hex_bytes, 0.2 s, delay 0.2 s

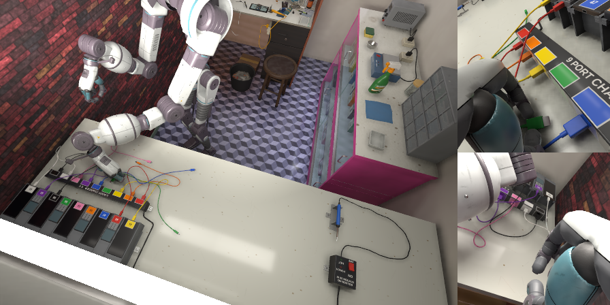R -630 904 832, 0 100 0, -46 0 -89, 2, tips 24 42 133, 27 75 135, 9 54 93. L -532 1104 467, -4 99 -10, -91 0 41, 7, tips 24 -39 133, 26 -77 135, 8 -54 93. Base. Camera 1102, 4 86 50, 100 -5 0

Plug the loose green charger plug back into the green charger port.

800800800800800800FC380080080080080080080080080081B8016DE800800800FFF8047CE8017FC82B803800800800800800800
